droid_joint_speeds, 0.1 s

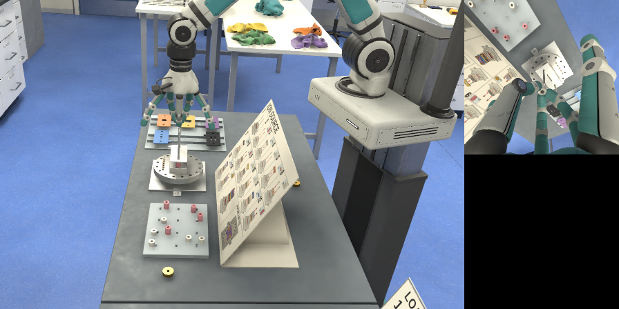R joints 10 27 104 1 48 96, 579 -93 222, 1 1 -100, -30 -95 -1, 10, tips 0 -13 146, 94 -31 143, 8 11 146, -7 10 146, -90 -29 145. Torso joints 803. Base. Camera 911 1027 793, -35 -79 -50, -93 37 8

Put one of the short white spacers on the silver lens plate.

[0.05, 0.04, 0.02, 0.00, -0.06, -0.05, 1.00, 0.000, 0.000, 0.000, -0.014, 0.011, 0.001, 0.000, 0.000, 0.000, 0.000, 0.000, 0.000, 0.000, 0.000, 0.000, 0.000, 0.000, 0.000, 0.00]
